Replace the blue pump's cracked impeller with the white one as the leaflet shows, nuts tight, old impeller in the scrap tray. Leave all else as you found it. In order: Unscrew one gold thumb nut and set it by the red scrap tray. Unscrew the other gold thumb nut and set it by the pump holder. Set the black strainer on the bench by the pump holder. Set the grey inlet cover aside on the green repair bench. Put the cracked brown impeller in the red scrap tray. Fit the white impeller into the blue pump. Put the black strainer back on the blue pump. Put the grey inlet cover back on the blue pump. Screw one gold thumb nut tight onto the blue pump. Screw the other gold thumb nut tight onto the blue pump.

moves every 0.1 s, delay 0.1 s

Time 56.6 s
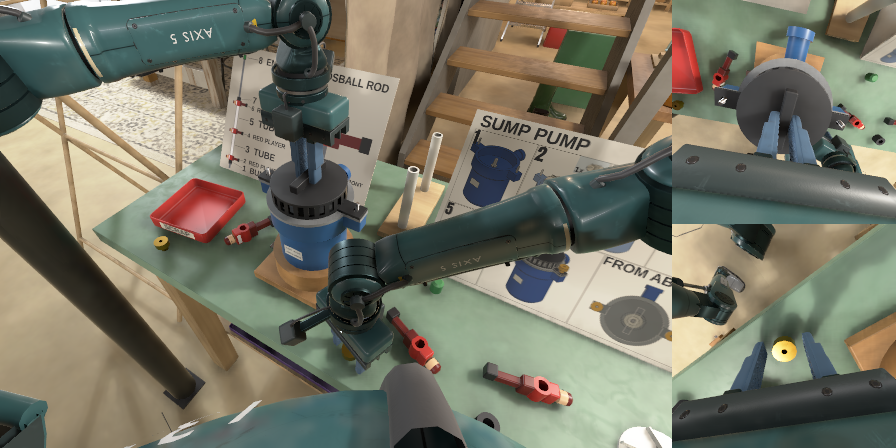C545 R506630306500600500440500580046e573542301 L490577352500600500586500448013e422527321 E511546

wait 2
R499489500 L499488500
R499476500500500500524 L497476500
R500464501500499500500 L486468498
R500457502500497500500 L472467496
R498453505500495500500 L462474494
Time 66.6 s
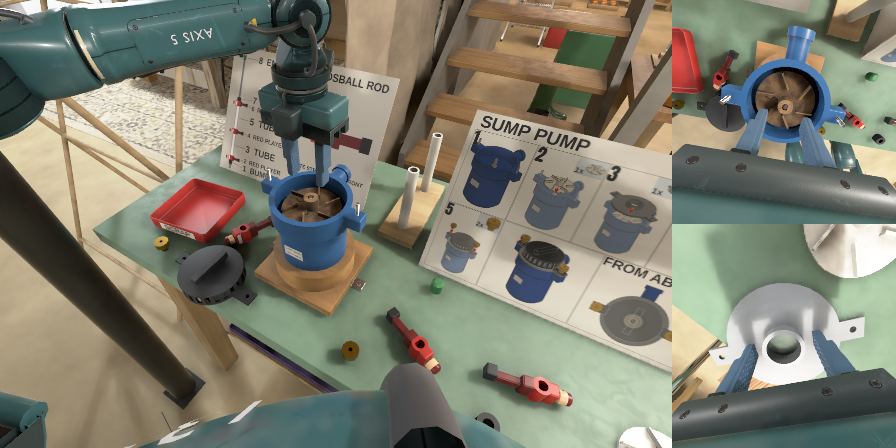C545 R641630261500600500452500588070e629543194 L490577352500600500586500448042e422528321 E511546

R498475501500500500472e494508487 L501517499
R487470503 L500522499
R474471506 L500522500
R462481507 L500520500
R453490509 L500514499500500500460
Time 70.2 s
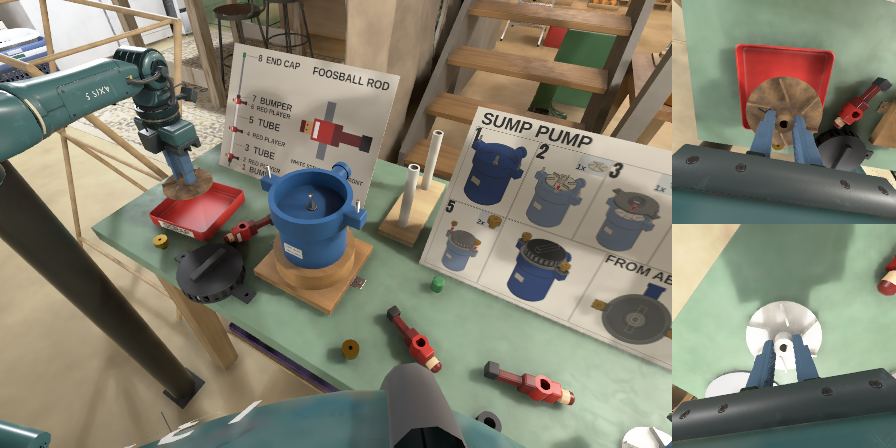C545 R607626269500600500452500588023e633541205 L422608387500600499586500448023e408545315 E511546

hold
hold
hold
R500487500 L501510503
R498473501500501500500 L503522504
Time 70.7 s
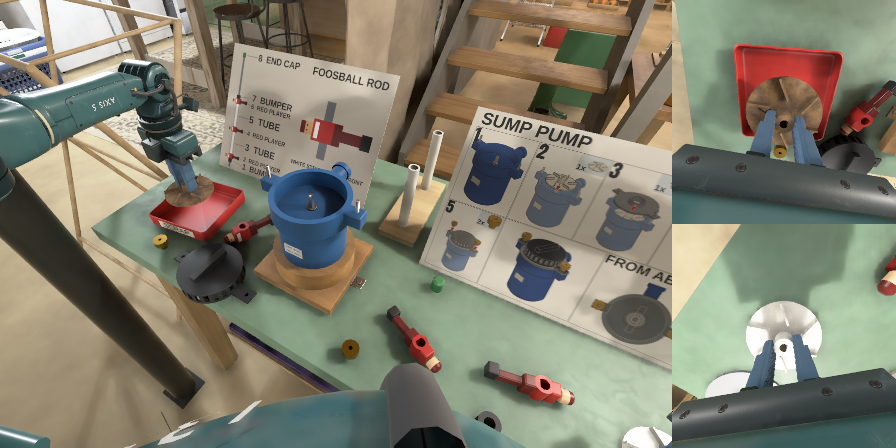C545 R607626269500600500452500588023e633541204 L422610388500600500586500448023e409546315 E511546

R491467507500506500500 L503528503
R482466514499511500500 L501529501
R473469520499515500500 L501524501
R467475523500518500500 L500516501
R464478525500519500500 L500508500
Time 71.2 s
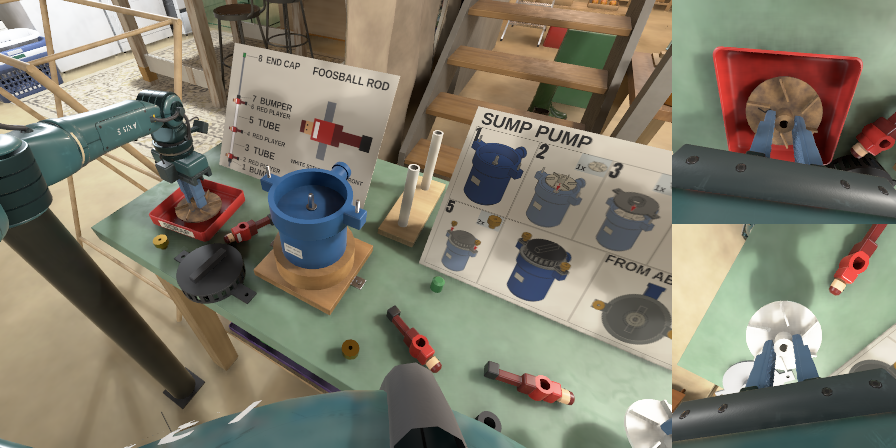C545 R597608275500600500469500595023e635539214 L423625389500600500586500448023e414553317 E511546

R464479525500519500500 L500502500500500500519
R463479526500519500500e498484555
R463480526500519500500e493480556
R464481526500519500500e489481553
R464481526500519501500e484483550
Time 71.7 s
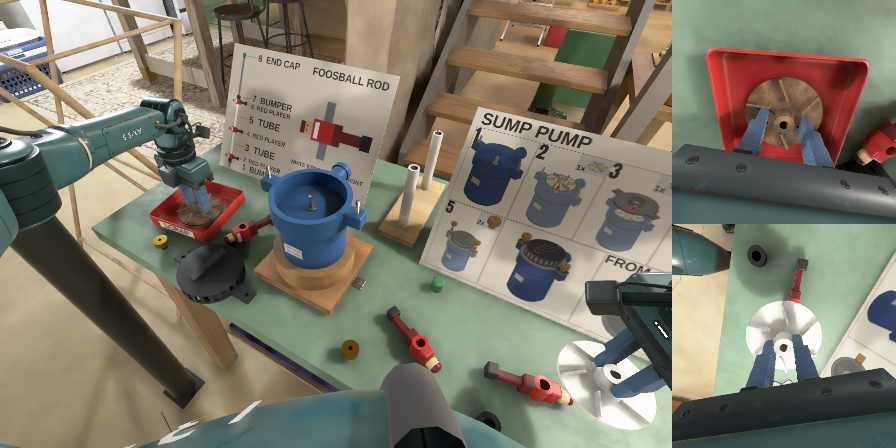C545 R577597289501600500505500600023e633531245 L423626389500600499586500448042e414553317 E511546

R463481526500519501500
R463482527501519500500
R462483527501519500500
R462482527500520500500
R463483526500519500500
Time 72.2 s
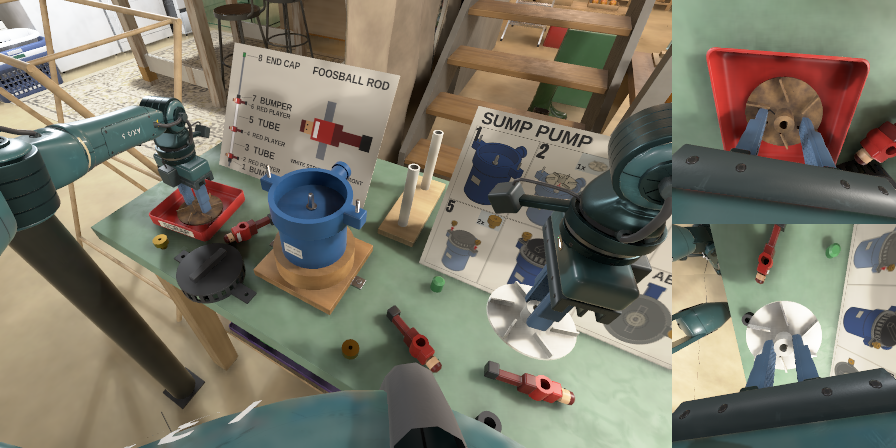C545 R556586304500600500541500591023e619522270 L423626389500600499586500448042e414553317 E511546

R463484527501519500500e466484533
R462484527501519500500e465484530
R462484527501519500500e464487527
R462485527501519500500e463489524
R462486527501519500500e461491522
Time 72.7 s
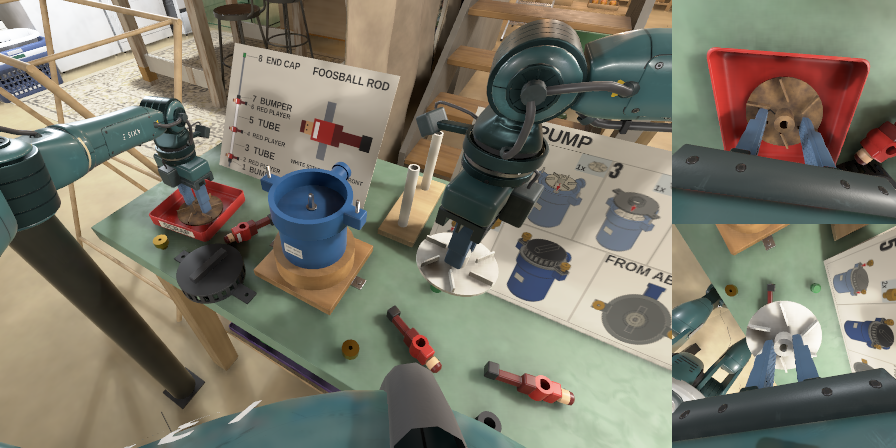C545 R534577319501600500571500570023e599515287 L423626389500600500586500448042e414553317 E511546

R461486528500519501500e459492520
R462487528500518501500
R462488528501518500500
R461490528501519500500
R460492528501519500500
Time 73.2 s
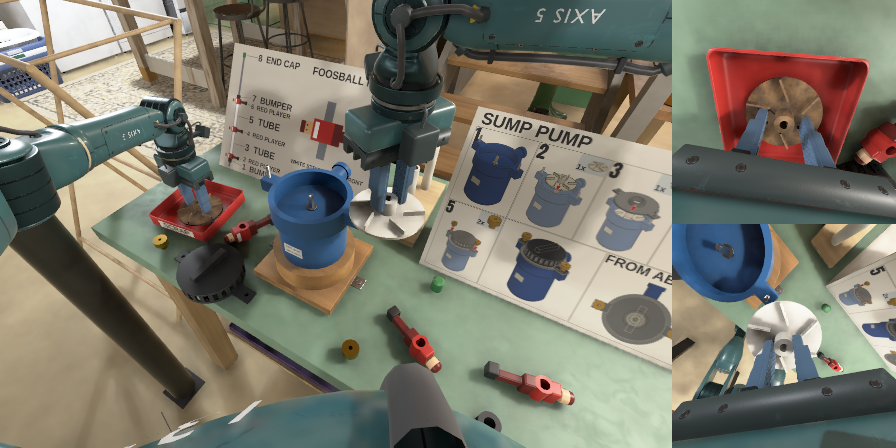C545 R513570334500600499591500541023e574512296 L423626389500600500586500448042e414553317 E511546

R461495528501519500500
R463500527501518500500
R467506524501518500500
R477513517501519500500
R487517510501518500500
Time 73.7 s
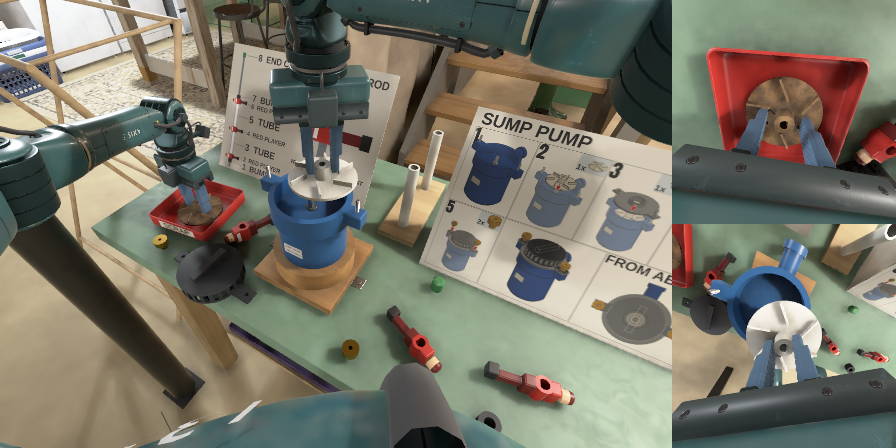C545 R492570348500600499600500505023e548517299 L423626389500600499586500448042e414553317 E511546

R495512505501511500500 L500500500
hold
hold
hold
R501505503
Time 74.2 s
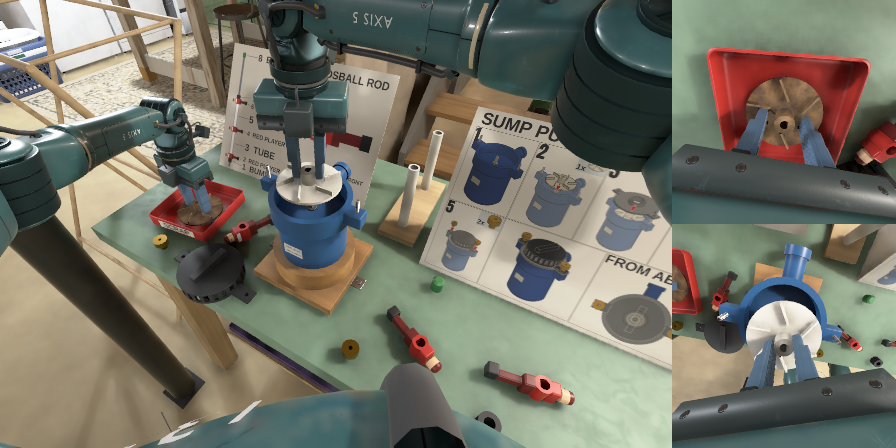C545 R490574350500600500600500492023e546519299 L422626389500600499586500448042e414553317 E511546

R501510505
R501515505500499500500
R501515504
R500511502
R500506500
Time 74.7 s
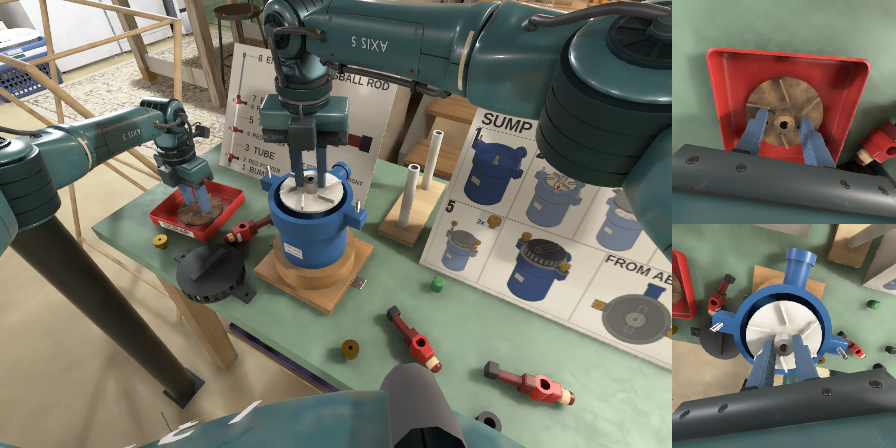C545 R491581352500600500600500492023e545523300 L422626389500600499586500448042e414553317 E511546

R500507500
R500509500
R501507500
hold
hold
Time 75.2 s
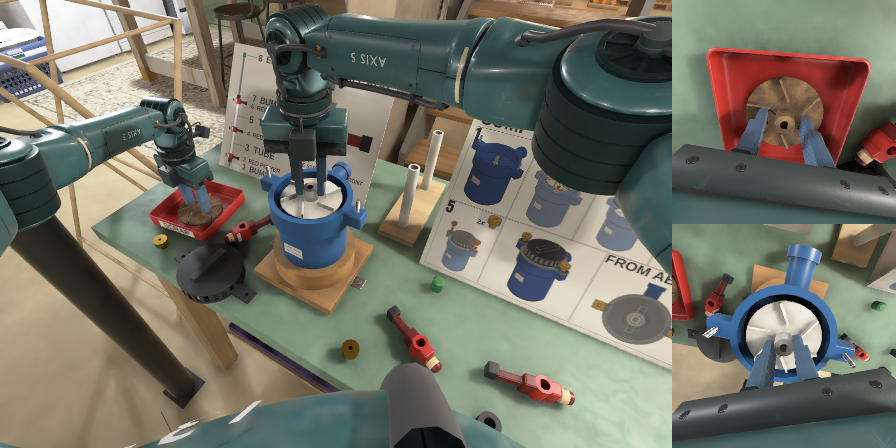C545 R490584351499600500600501492023e545524300 L423626389500600499586500448042e414553317 E511546

R501507501 L500487500
R501513501 L501474498500500500492
R501511501 L506469486e474479490
R501507501 L512472472
R501503501 L517480459500499500500
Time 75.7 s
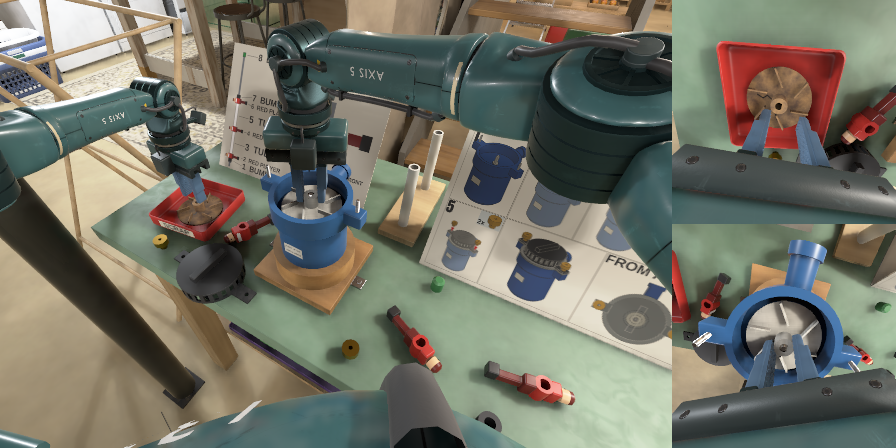C545 R490588352500600500600500492023e545527301 L425613383500600500585500448034e404545312 E511546

L521489452
L522494449
L521496450
L521498451
L520499454
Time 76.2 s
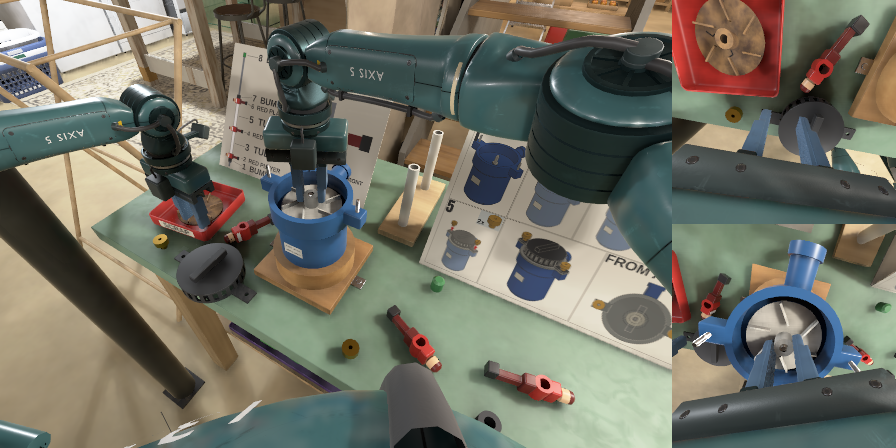C545 R490588352500600500600500492023e545527301 L437609356499600501586501449034e388542300 E511546

L517500461499499499500
L513501471
L507501484
hold
L501500500499500500500
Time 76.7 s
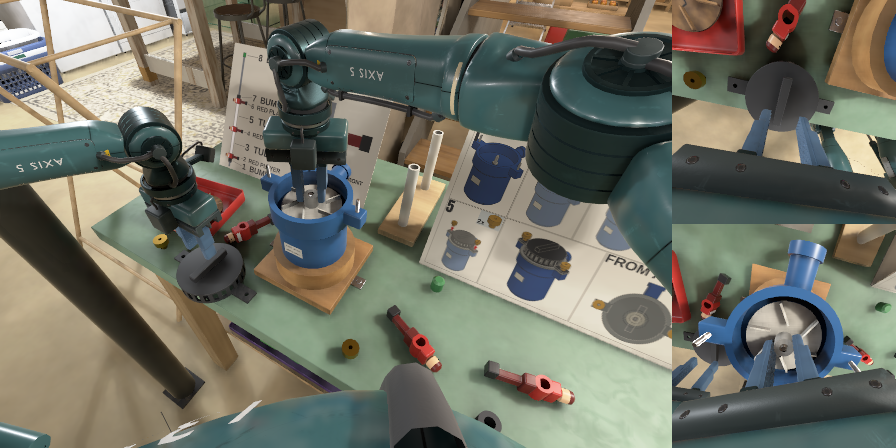C545 R490588352500600500600500492023e545527301 L442609343500600501586500450034e385542296 E511546

hold
R501504501500500500519 L500502501
L499509503
L498517504
L498522503500501500500
